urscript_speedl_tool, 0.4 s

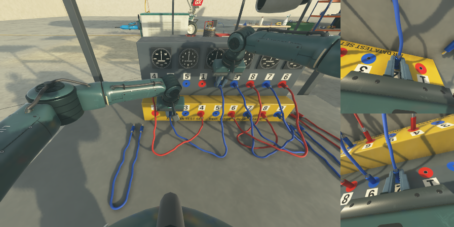R 226 267 540, 1 92 39, -100 1 1, 14. L 1 393 474, 0 92 39, -100 -1 1, 14. Base. Head 0 40. Camera 450, 0 63 78, 100 0 0

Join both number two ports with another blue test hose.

speedl(in_tool([0.040, -0.001, -0.018, 0.01, 0.00, 0.00]), a=5) # right
rq_move(255) # right
speedl(in_tool([0.039, 0.002, -0.020, 0.00, 0.00, 0.00]), a=5) # left
rq_move(255) # left
set_base([0.003, 0.000, 0.002])
set_head([0.00, 0.00])
